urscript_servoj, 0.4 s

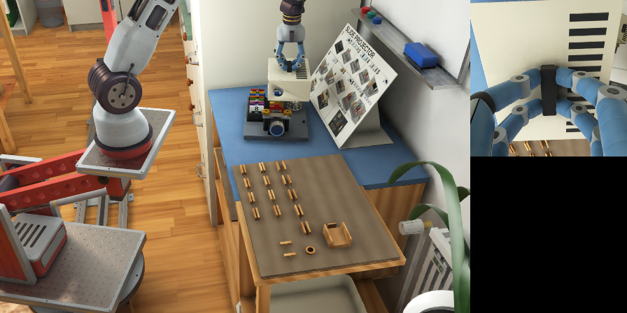R joints -39 32 90 0 57 33, 747 380 209, 1 0 -100, 99 10 1, 10, tips 18 -13 146, 18 13 147, -18 13 146, -18 -13 146. Torso joints 412. Base. Camera 821 -1081 924, -14 78 -61, 99 17 -1
servoj([-0.6843, 0.5622, 1.5756, -0.0035, 0.9949, 0.5814])
rq_move(235)
set_thumb([0.018, -0.013, 0.146])
set_index([0.018, 0.013, 0.147])
set_middle([-0.018, 0.013, 0.146])
set_ring([-0.018, -0.013, 0.146])
set_torso([0.412])
set_base([0.000, 0.000, 0.0000])

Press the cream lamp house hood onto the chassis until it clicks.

servoj([-0.6895, 0.5751, 1.5856, 0.0043, 0.9693, 0.5850])
rq_move(255)
set_thumb([0.019, 0.001, 0.139])
set_index([0.018, -0.011, 0.135])
set_middle([-0.018, -0.009, 0.135])
set_ring([-0.018, 0.009, 0.135])
set_base([0.000, 0.000, -0.0004])
